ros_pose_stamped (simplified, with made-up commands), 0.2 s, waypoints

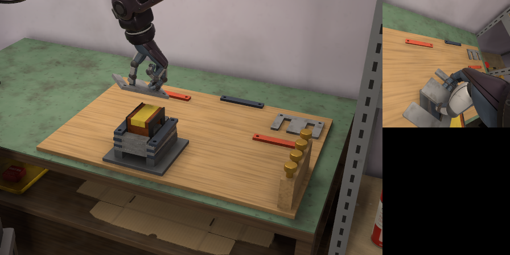R 376 -373 153, -9 37 -92, 21 -90 -38, 34, tips 12 16 104, 19 62 105, 5 62 105, -8 36 47, -18 35 43. Base. Camera -742 -303 700, 85 -14 -51, -16 -99 1
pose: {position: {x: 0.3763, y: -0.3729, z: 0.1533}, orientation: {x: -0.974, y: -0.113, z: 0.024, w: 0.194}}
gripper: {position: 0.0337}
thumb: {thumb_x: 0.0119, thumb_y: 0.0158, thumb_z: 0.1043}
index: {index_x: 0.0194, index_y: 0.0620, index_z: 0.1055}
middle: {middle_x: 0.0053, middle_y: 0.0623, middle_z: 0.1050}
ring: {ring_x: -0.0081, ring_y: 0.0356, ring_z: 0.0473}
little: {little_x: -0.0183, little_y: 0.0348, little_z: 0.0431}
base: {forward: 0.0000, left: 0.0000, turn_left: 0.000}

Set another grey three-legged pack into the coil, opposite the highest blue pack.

pose: {position: {x: 0.3320, y: -0.4040, z: 0.1564}, orientation: {x: -0.955, y: -0.244, z: 0.039, w: 0.166}}
gripper: {position: 0.0193}
thumb: {thumb_x: 0.0162, thumb_y: 0.0512, thumb_z: 0.0908}
index: {index_x: 0.0174, index_y: 0.0403, index_z: 0.0991}
middle: {middle_x: 0.0047, middle_y: 0.0451, middle_z: 0.0987}
ring: {ring_x: -0.0082, ring_y: 0.0357, ring_z: 0.0471}
little: {little_x: -0.0180, little_y: 0.0345, little_z: 0.0434}
